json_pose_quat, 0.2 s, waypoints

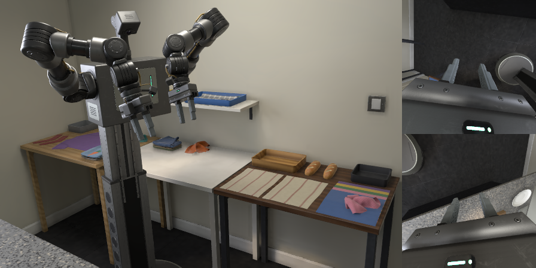R 576 -211 1313, 32 10 -94, 90 29 34, 46. L 509 4 1313, 40 -13 -91, -89 -29 -35, 46. Base. Camera 1595 -754 1645, -77 58 -29, 61 79 -6
{"right": {"position": [0.576, -0.211, 1.313], "rotation": [0.103, 0.581, 0.795, 0.139], "gripper": 0.046}, "left": {"position": [0.509, 0.004, 1.313], "rotation": [0.070, -0.776, 0.594, -0.201], "gripper": 0.046}, "base": [0.000, 0.000, 0.000]}

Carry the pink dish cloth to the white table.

{"right": {"position": [0.577, -0.210, 1.312], "rotation": [0.103, 0.581, 0.795, 0.138]}, "left": {"position": [0.511, 0.005, 1.313]}, "base": [0.059, 0.001, 0.031]}
